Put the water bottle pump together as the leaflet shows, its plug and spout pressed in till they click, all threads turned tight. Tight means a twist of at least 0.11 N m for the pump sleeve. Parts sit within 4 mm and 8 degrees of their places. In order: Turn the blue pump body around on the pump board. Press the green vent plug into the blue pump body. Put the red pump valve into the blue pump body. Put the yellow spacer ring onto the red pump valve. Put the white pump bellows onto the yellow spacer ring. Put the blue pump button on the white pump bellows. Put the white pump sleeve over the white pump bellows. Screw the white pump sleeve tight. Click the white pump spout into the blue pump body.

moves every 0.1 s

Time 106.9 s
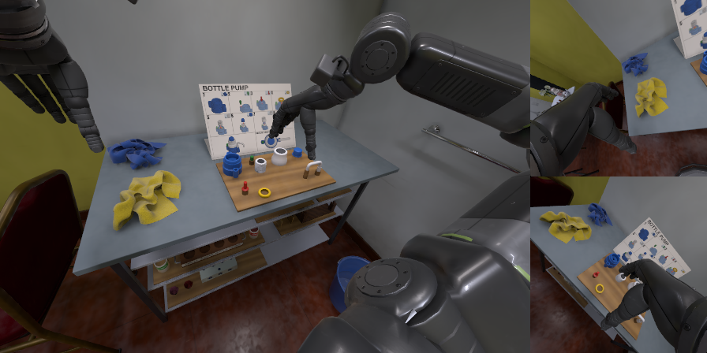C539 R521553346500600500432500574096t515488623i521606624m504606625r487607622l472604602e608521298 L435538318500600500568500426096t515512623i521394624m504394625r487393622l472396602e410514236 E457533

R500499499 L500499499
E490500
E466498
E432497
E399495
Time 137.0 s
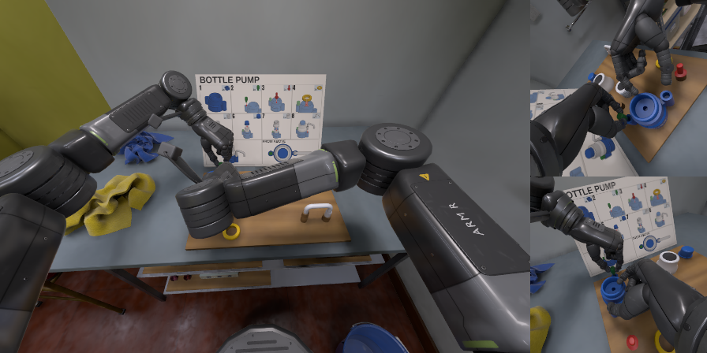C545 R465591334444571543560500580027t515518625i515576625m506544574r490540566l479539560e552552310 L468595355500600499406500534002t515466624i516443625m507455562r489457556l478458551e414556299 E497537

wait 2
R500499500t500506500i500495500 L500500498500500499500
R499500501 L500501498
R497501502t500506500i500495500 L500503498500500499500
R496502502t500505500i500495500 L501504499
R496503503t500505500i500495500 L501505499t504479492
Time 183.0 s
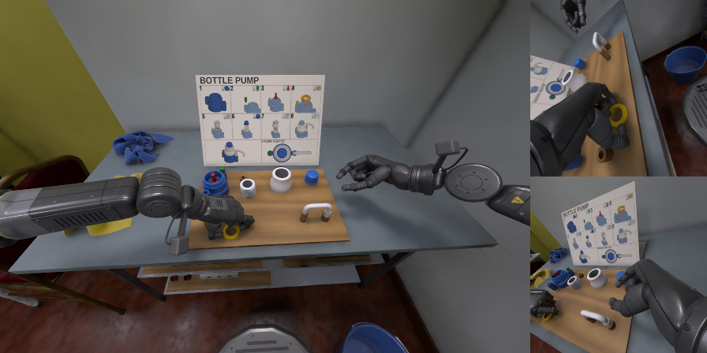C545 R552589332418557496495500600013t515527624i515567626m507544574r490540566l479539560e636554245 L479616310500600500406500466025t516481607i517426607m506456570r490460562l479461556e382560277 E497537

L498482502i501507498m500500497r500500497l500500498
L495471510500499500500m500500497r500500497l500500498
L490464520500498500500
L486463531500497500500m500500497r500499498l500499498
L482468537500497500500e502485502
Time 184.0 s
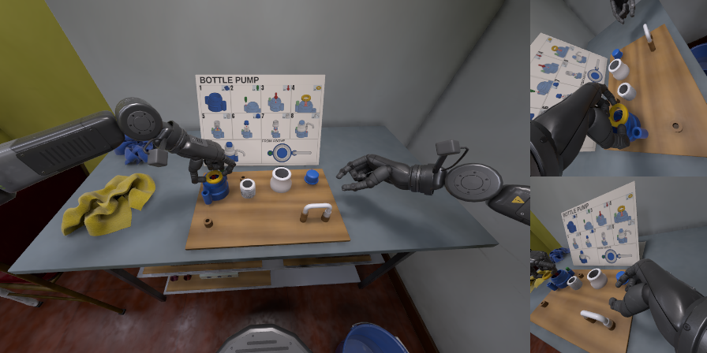C545 R552588332418557496495500600013t515527624i515567626m507544574r490540566l479539560e636554245 L466594339500600500409500459025t516481607i517427607m506455563r490459557l478459551e385552280 E497537

L488503524
L493504512
hold
hold
L500499499501499500500
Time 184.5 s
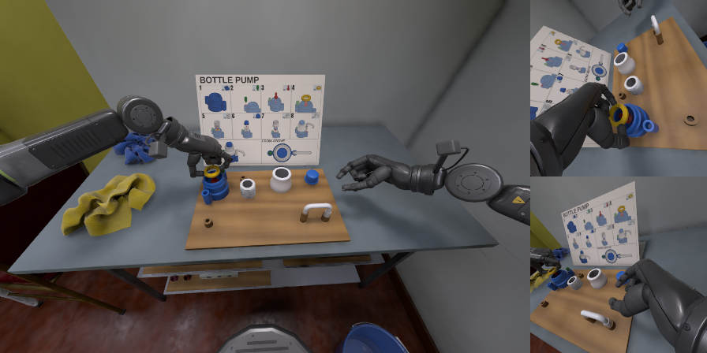C545 R552588332418557496495500600013t515527624i515567626m507544574r490540566l479539560e636554245 L463595345500600500409500458025t516481607i517427607m506455563r490458556l478458551e387553282 E497537

hold
hold
hold
L499501498e500497500
L499503498499500500500
L499506498
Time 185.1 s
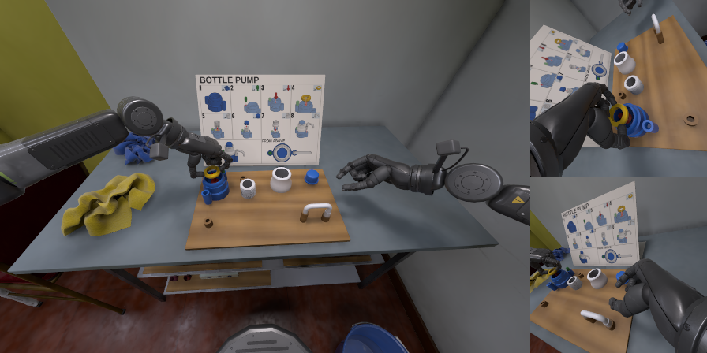C545 R552588332418557496495500600013t515527624i515567626m507544574r490540566l479539560e636554245 L463596345500600500409500458025t516481607i517427607m506455563r490458556l478458551e387552282 E497537

L499508499
L499508499
L499506499
L499503499
L499502499
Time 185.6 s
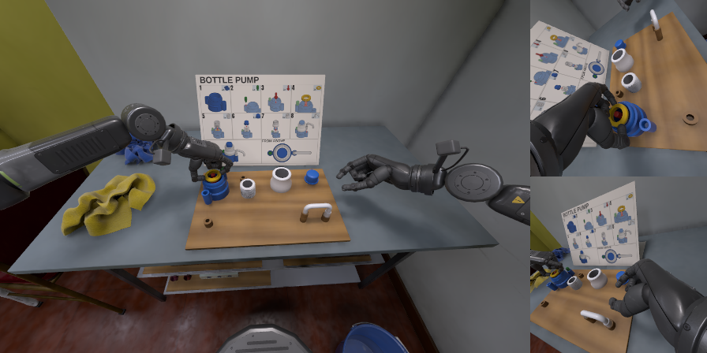C545 R552588332418557496495500600013t515527624i515567626m507544574r490540566l479539560e636554245 L463599345500600499409500458025t516481607i517427607m506455563r490458556l478458551e387554282 E497537

hold
hold
L500499499
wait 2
Lt500497499i500503499
L499498499t501500500i500501500
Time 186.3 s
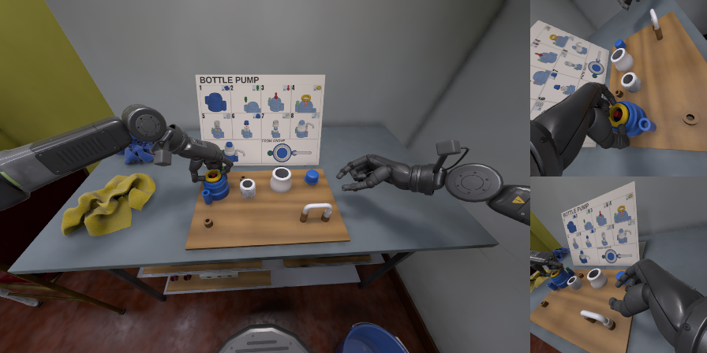C545 R552588332418557496495500600013t515527624i515567626m507544574r490540566l479539560e636554245 L463599345500600499409500458026t516481607i516426607m506455563r490458556l478458551e387554282 E497537

L499497499t499501500i500499500
L499496499t498502500i500499500
L499496499t498502501i500498500
L500495499t500503502i500498500
L500493499t500505504i499495503m500501504r500500503l501502502
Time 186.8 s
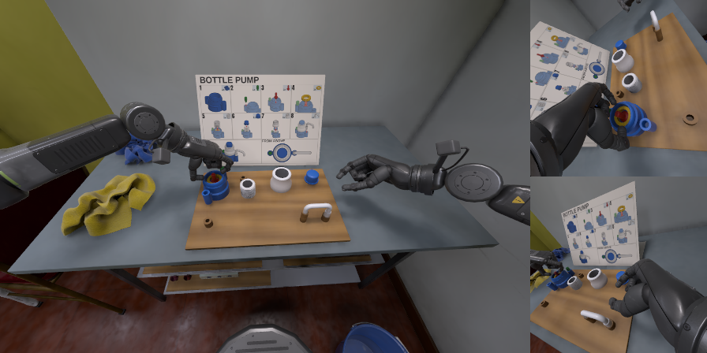C545 R552588332418557496495500600013t515527624i515567626m507544574r490540566l479539560e636554245 L463598345500600499409500458031t515485609i516423608m506455563r490458556l478458551e386554282 E497537

L500490499t501503502m500501506r500501504l500501503
L499486499m500500506r500503504l501502505
L499484499m500500506r500501505l500501504
L499484499m500500505r500500504
L500487499m500501504r500499503l500500502
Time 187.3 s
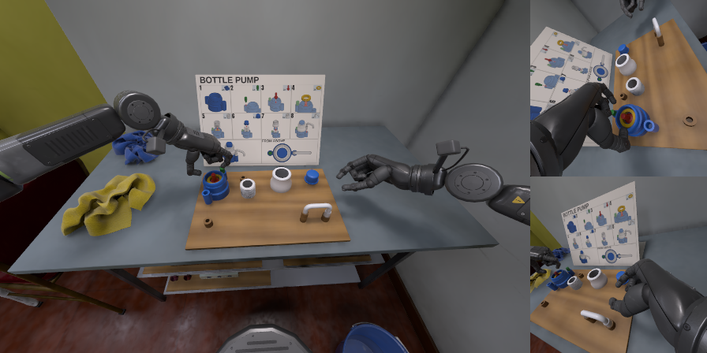C545 R552588332418557496495500600013t515527624i515567626m507544574r490540566l479539560e636554245 L463593345500600499409500458034t516487610i515419611m506456572r490460563l478460557e387552282 E497537

L500491499r500500502
Lr500500502l500500502
Lm500500501
Ll501500501
hold
Lt500500501i500499502m500500501
Lt500504506i501493508m499499511
Lt501512512i503484513m499487533
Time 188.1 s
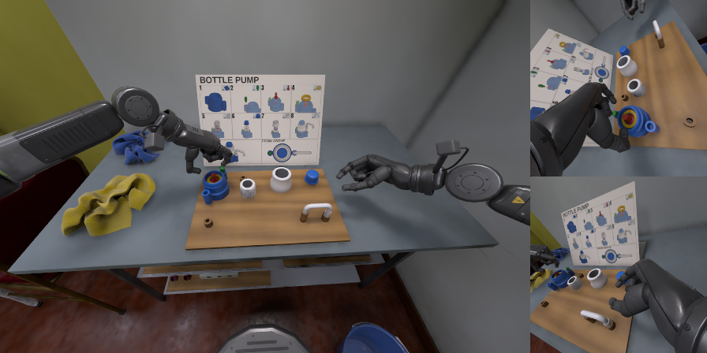C545 R552588332418557496495500600013t515527624i515567626m507544574r490540566l479539560e636554245 L463590345500600499409500458035t516487611i515418612m506457575r490460566l479460559e387551282 E497537

Lt500520512i505481511m499456547
Lt501519506i507487505m501443536
Lt500511501i504496501m501454515
Lt499505499i503497499m501475501
hold
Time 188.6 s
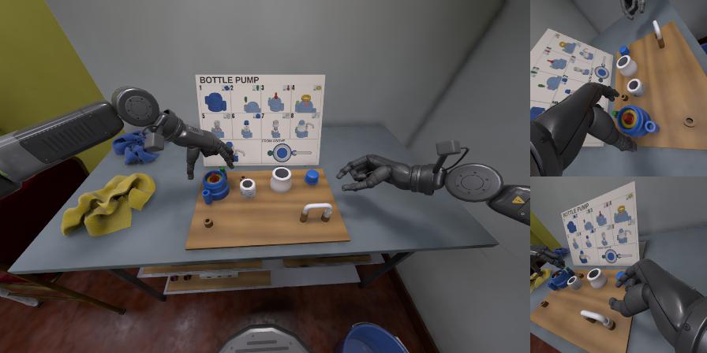C545 R552588332418557496495500600013t515527624i515567626m507544574r490540566l479539560e636554245 L463591345500600499409500458096t516511623i523397625m506397626r490460566l479460559e387551282 E497537

hold
Lm500499500
Lt500501500
hold
hold
L501498499t500499500i500501501m500501500
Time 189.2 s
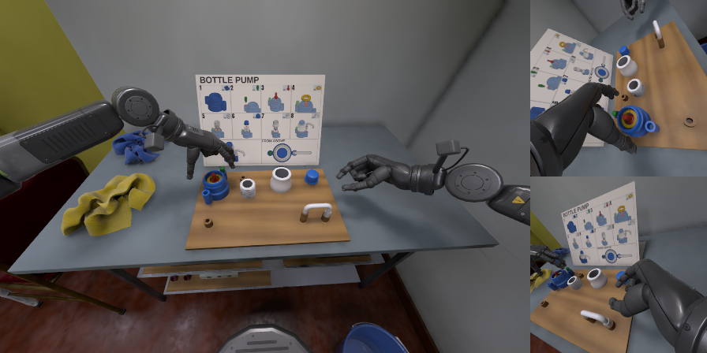C545 R552588332418557496495500600013t515527624i515567626m507544574r490540566l479539560e636554245 L463591345500600499409500458096t515513623i524394624m506393625r490460566l479460559e387551282 E497537

L508494498t500494501i500511501m500507500
L517490497t500489501i500516501m500512500e509491508
L533492496t500485501i500513500m500512500e516490514
L544499495t500486500i500504500m500512500e523493519
L549510495t500494500i500504500m500505500e526499521
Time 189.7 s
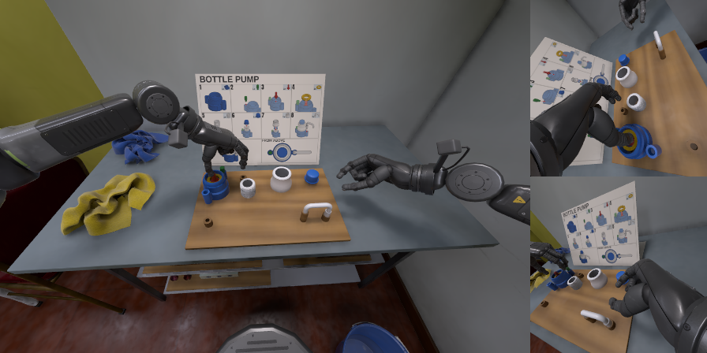C545 R552588332418557496495500600013t515527624i515567626m507544574r490540566l479539560e636554245 L477589344500600499409499458070t515495624i523410625m506410625r490460566l479460559e392548287 E497537

L543518495501500500500t500496500m500505500
L530522496t500495500i500502500m500501500
L516520497t500490500i500502500m500503500r500500498l500500499
L504513499t500499500m500501500r500500501l500501501
L500505499t500503500i500501500m500502500r500500501
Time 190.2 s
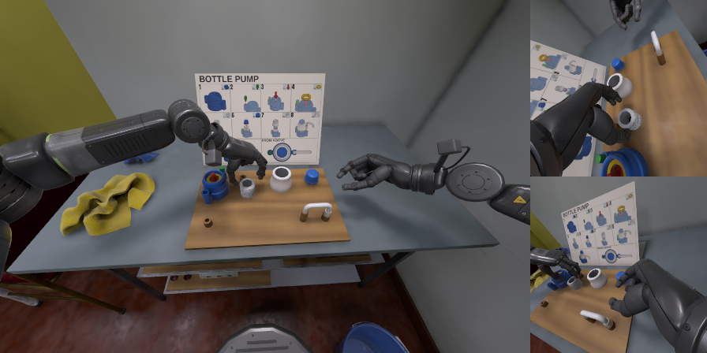C545 R552588332418557496495500600013t515527624i515567626m507544574r490540566l479539560e636554244 L488597342500600500409500458060t515489624i523414625m506413625r490460566l479461559e400550292 E497537

hold
hold
L499502499t500497500i500503500m500503500
L499505499t500495500i500505500m500505500
L499509499t500495500i500505500m500505500
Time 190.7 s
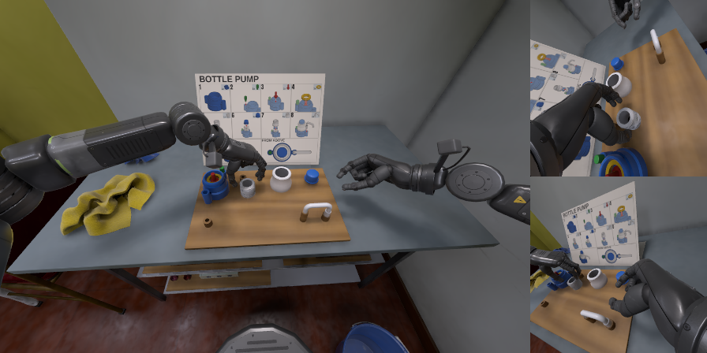C545 R552588332418557496495500600013t515527624i515567626m507544574r490540566l479539560e636554244 L488599342500600500409500458056t515489624i523418625m506417625r490460566l479461560e400551292 E497537

L499510499t500495500i500505500m500505500
L499510499t500496500i500505500m500505500
L499509499t500496500i500505500m500505500
L499506499t500496500i500505500m500505500
L499503499t500496500i500505500m500505500
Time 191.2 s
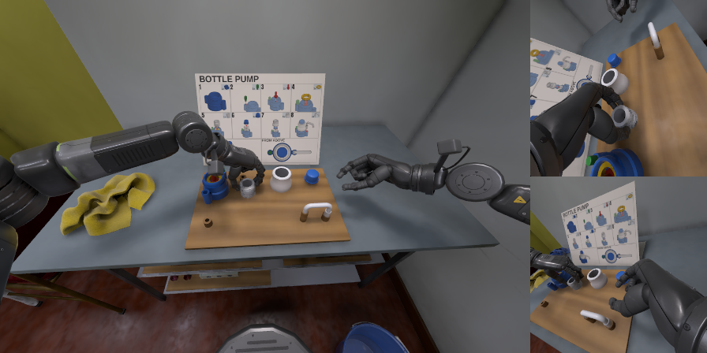C545 R552588332418557496495500600013t515527624i515567626m507544574r490540566l479539560e636554244 L488603342500600500409500458043t515483624i523425625m506425625r490460566l479461560e400554292 E497537

Lt500496500i500505500m500505500
Lt500501500i500499500m500502500
Lt500495499i500501499r500500499l500500499
Lt500489498i500504499m500503499r500500497l500500498
Lt501484497i500507499m500506498l501500497
L499494499t501486498r500500497
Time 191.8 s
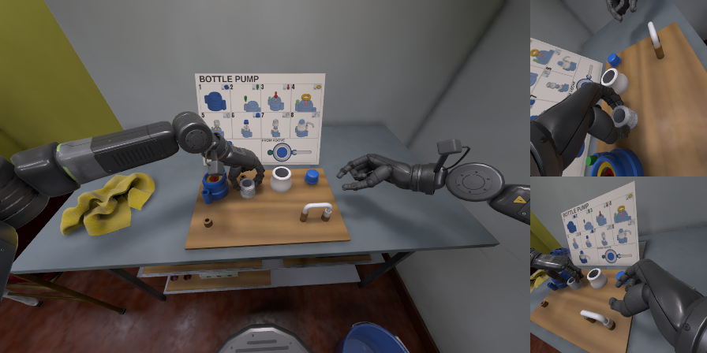C545 R552588332418557496495500600013t515527624i515567626m507544574r490540566l479539560e636554244 L488604342500600500409500458039t515481624i524427625m506427625r490460564l479461558e399554292 E497537

L499486499t501486498i499508499m500507498r500500497l501499497
L496473500r500500497
L491462500r500500497l500500498e496481496
L481457501m500507498r500500497l500500498e491480492
L471458501e486482488
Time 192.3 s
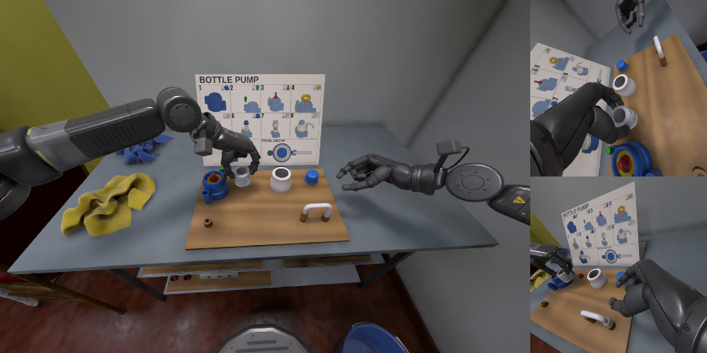C545 R552588332418557496495500600013t515527624i515567626m507544574r490540566l479539560e636554245 L483589343500600500409500458039t515481624i524427625m506427625r490460559l479461554e398548291 E497537

L460467502r500499497l500499498
L454476503
L456490503
L465500502r499499499l500499499
L478505501
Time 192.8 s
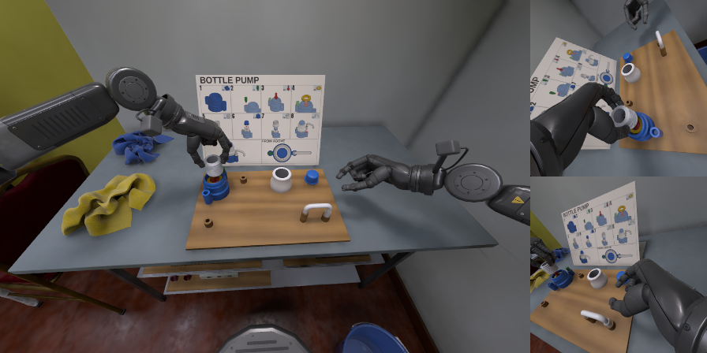C545 R552588332418557496495500600013t515527624i515567626m507544574r490540566l479539560e636554245 L465583345500600500409500458039t515481624i524427625m506427625r490459557l478459552e389547283 E497537

hold
Lr500498499l500499499
L500499499
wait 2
L499501499
L500504498
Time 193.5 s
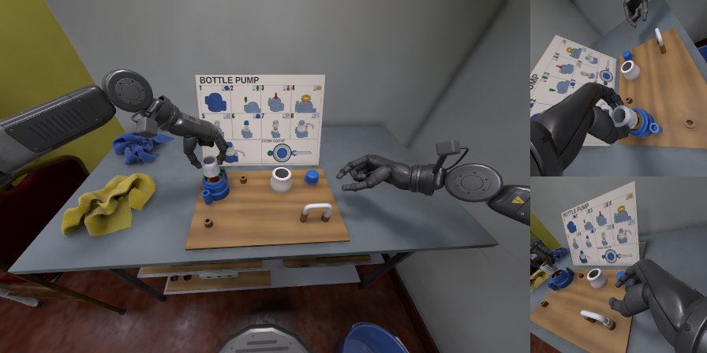C545 R552588332418557496495500600013t515527624i515567626m507544574r490540566l479539560e636554245 L463583345500600500409500458039t515481624i524427625m506427625r490457556l478458551e387548282 E497537

L500509498
L500511498
L499511499
L499509499e499501499
L499508499
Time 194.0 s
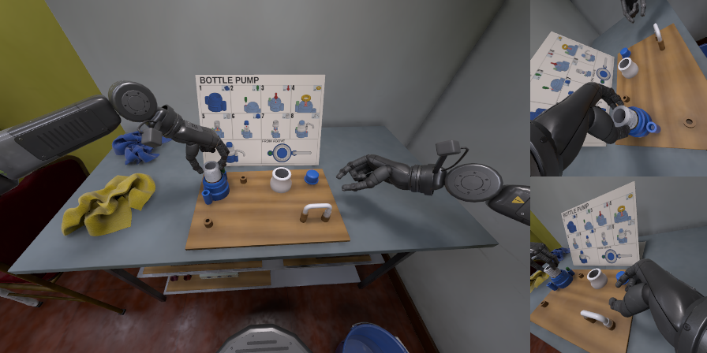C545 R552588332418557496495500600013t515527624i515567626m507544574r490540566l479539560e636554245 L463588345500600500409500458039t515481624i524427625m506427625r490457556l478458551e387550282 E497537

L499507499500500499500
hold
hold
L500499499
hold
hold
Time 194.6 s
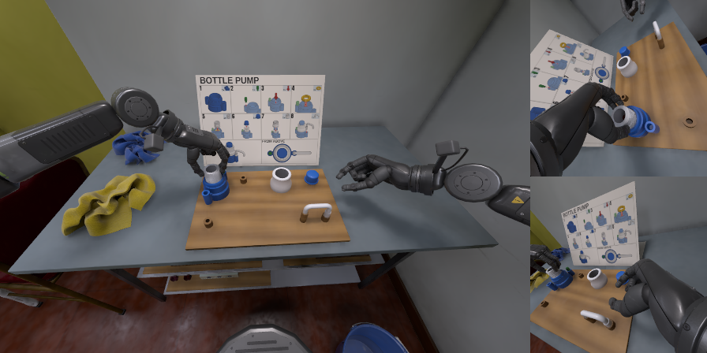C545 R552589332418557496495500600013t515527624i515567626m507544574r490540566l479539560e636554245 L463591345501600500409500458039t515481624i524427625m506427625r490457556l478458551e387551282 E497537

L499500499t501493499i499504499m500504499
Lt501500500i500501500m500501500
Lt500501500i500499500m500499500
L499499499t500501500i500498500m500498500
L499497499t500502500i500497500m500497500
L500494499t500502500i500497500m500497500
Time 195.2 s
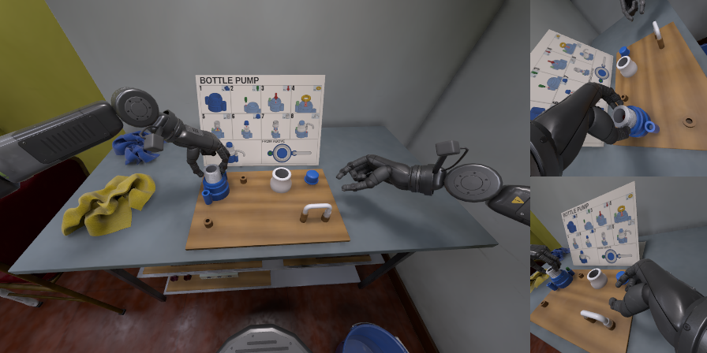C545 R552589332418557496495500600013t515527624i515567626m507544574r490540566l479539560e636554245 L463590345501600500409500458044t516484624i524424625m506424625r490457556l478458551e387551282 E497537

L500485499t499508500i500492500m500492500r500502503l500502503
L503477500t499506500i500492500r500501503l500501503
L517474502m500495500r500502506l501502506
L533477504500499500500r500501504l501500504
L547486506l500500503e531486524
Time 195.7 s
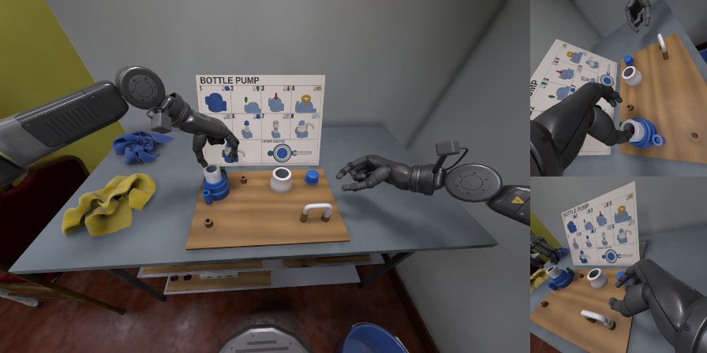C545 R552589332418557496495500600013t515527624i515567626m507544574r490540566l479539560e636554245 L472581346501600500410500457058t515490624i524416625m506417625r490459562l478460557e391547285 E497537

L554494507500498500500r500500502l500500502e536486525
L556502508500498500500r500500502
R499498499 L557505508501497500500r500500502
L557510507r500500502l501500501
L557512507501498500500
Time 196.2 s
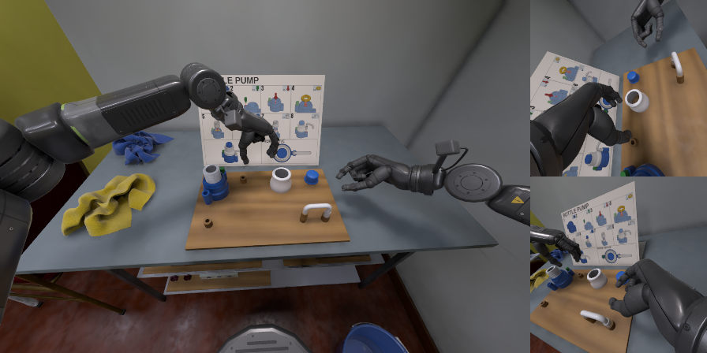C545 R552589332418557496495500600013t515527624i515567626m507544574r490540566l479539560e636554245 L499583350500600500411500454059t515490624i524416625m506417625r490459565l479460559e410543297 E497537

L556513508500498499500l500501501e548501518
L555514508501497499500r500501501l500501501
L554516507
L553519507501498500500
L550522507
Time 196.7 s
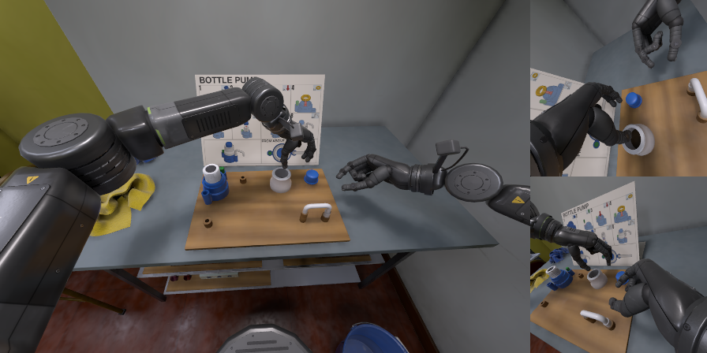C545 R552588332418557496495500600013t515527624i515567626m507544574r490540566l479539560e636554245 L526591354500600500413500451059t515490624i524416625m506417625r490460566l478461560e434545304 E497537

L547524506501498500500e550512504
L535523504e538511501
L521520503e525510500
L508512501
hold
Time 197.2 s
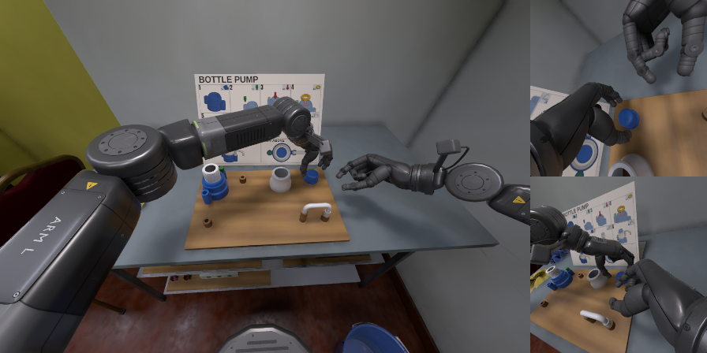C545 R551588332418557496495500600013t515527624i515567626m507544574r490540566l479539560e635554244 L539601356500600500413500450059t515490624i524416625m506417625r490460566l478461560e450550305 E497537

hold
hold
hold
L499502499t500495500i500505500m500505500
L499505499499499499500
L499509499t500495500i500505500m500505500
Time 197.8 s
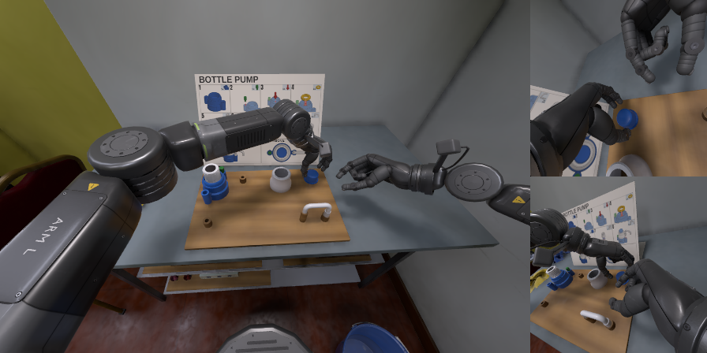C545 R551588332418557496495500600013t515527624i515567626m507544574r490540566l479539560e635554245 L539602356500600500414500449050t515486624i524420625m506421625r490460566l478461560e450551305 E497537

L499510500t500496500i500505500m500505500
L499510500t500496500i500505500m500505500
L499508499t500496500i500505500m500505500
L499505498t500496500i500505500m500505500
L499502498t500496500i500505500m500505500
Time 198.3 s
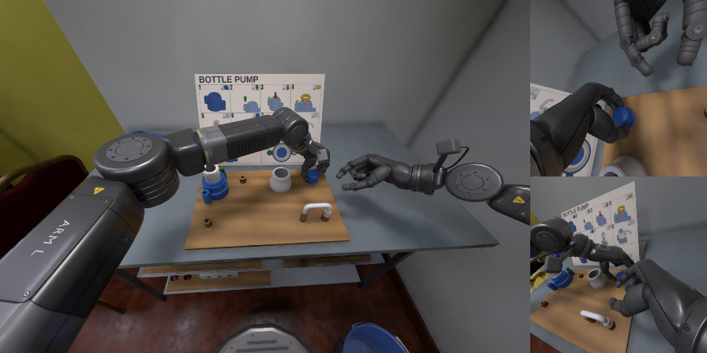C545 R551588332418557496495500600013t515527624i515567626m507544574r490540566l479539560e635554244 L539606356501600499414500449038t515481624i524427625m506428625r490460566l478461560e450554305 E497537

L499500499t500496500i500505500m500505500
Lt500501500i500505500m501500500
Lt500497499i499501499m500502499
Lt501491498i499503499m500504498r500499498l501499498
Lt501486498i499504499m500506498r500500497
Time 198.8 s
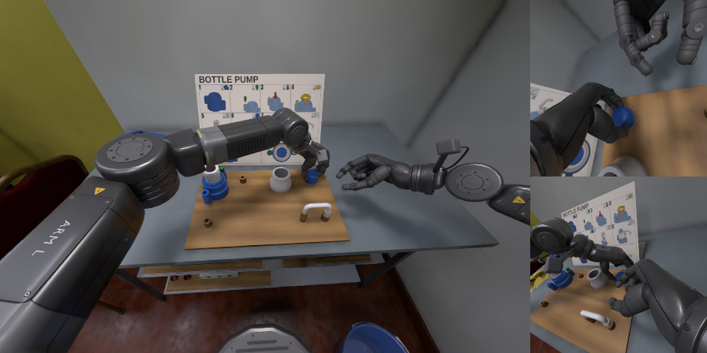C545 R551588332418557496495500600013t515527624i515567626m507544574r490540566l479539560e635554245 L539607356501600500414500449034t515480624i524430625m506430625r490460565l479461559e450554305 E497537

L499493499r500500497l501500497
L498483499500499500500i499506499r500500497l501500497
L491471498500497500500m500507499r500500497
L479462495500494500500t501488497m500507498r500500497l500500498e479473499
L465458494500490500500t501487497r500500497l500500498e465468497
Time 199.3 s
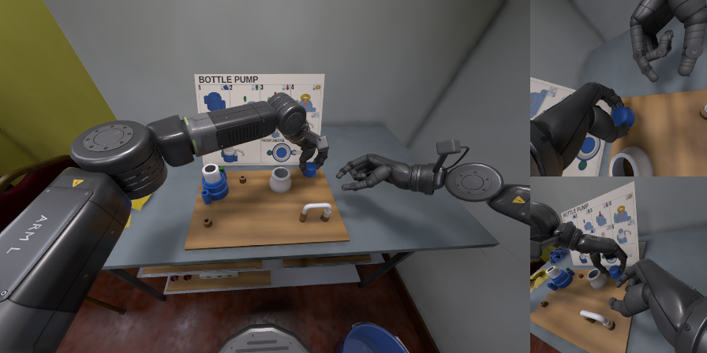C545 R551588332418557496495500600013t515527624i515567626m507544574r490540566l479539560e635554244 L534596355500600500417500445033t515478624i523430625m506431625r490460560l479460555e446549305 E497537

L455461492500488500500t501486497i500507498l500500498e457468494
L448468491500486500500r500499497l500499498
L446473491500485500500l500499498
L444477491500484500500
L443480490500484500500e453482482
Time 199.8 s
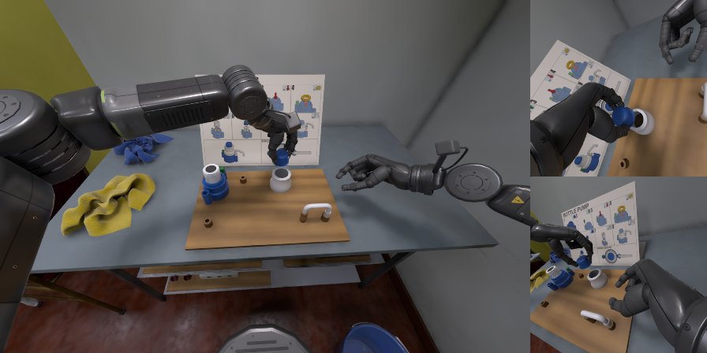C545 R551588332418557496495500600013t515527624i515567626m507544574r490540566l479539560e636554245 L512583352501600500431501428032t515478624i524431625m507431625r490459557l479459552e423536300 E497537

L443483490499484500500r499499499l500499499e457482480
L442485490499484500500
L441487490499484501500
L440491490500485501500r500498499
L441495490500486500500
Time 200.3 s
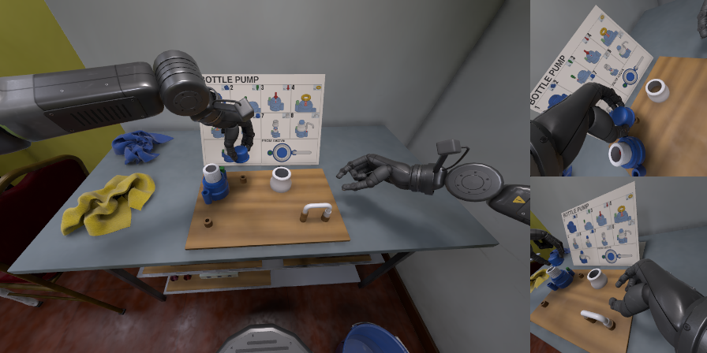C545 R552588332418557496495500600013t515527624i515567626m507544574r490540566l479539560e636554245 L481577347501600500455501411032t515478624i524431625m507431625r490457556l478458551e402530289 E497537

L442499491500488500500e462500471
L451504492500491500500e469503475
L464510494499494501500
L480511496499496501500
L492506498
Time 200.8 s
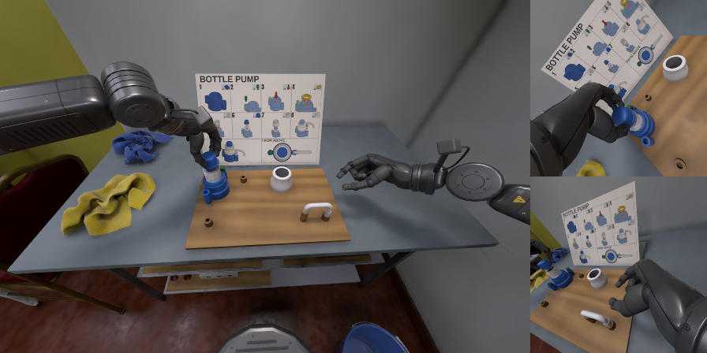C545 R552588332418557496495500600013t515527624i515567626m507544574r490540566l479539560e636554245 L463580345500600500466500406032t515478624i524431625m507431625r490457556l478458551e388532279 E497537

hold
hold
hold
hold
L499501500501500500500
L499503500
